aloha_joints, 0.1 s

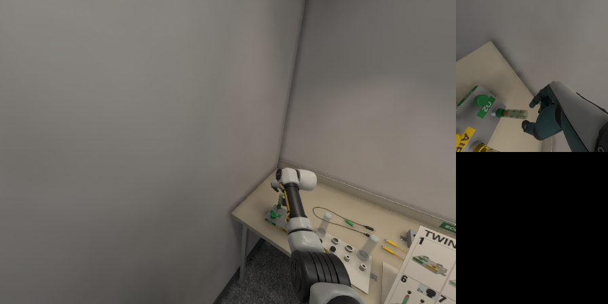R joints 53 -5 50 11 -60 -61, 727 -160 150, 37 -28 -88, 61 79 0, 16, tips 15 25 125, 15 69 126, 6 42 72, -10 40 64, -22 39 58. Torso joints 439. Base. Camera 84 10 719, 86 12 -49, 14 -99 0
[0.925, -0.086, 0.873, 0.194, -1.047, -1.067, 0.17, 0.015, 0.025, 0.125, 0.015, 0.069, 0.126, 0.006, 0.042, 0.072, -0.010, 0.040, 0.064, -0.022, 0.039, 0.058, 0.439, 0.000, 0.000, 0.000]

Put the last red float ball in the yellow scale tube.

[0.926, -0.086, 0.875, 0.194, -1.050, -1.066, 0.16, 0.015, 0.025, 0.125, 0.015, 0.069, 0.126, 0.006, 0.043, 0.074, -0.010, 0.040, 0.065, -0.021, 0.039, 0.059, 0.439, 0.000, 0.000, 0.000]
